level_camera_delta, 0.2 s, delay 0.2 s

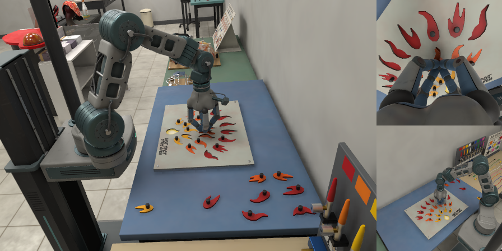R 9 589 916, 0 100 0, -99 0 -11, 6, tips 0 -12 157, 13 0 157, 0 13 157, -13 0 157. Base. Camera 642, -5 53 85, 100 9 0

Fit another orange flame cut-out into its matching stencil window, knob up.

R498512500500500500494t500511494i484500491m500484491r515500492 B500500500
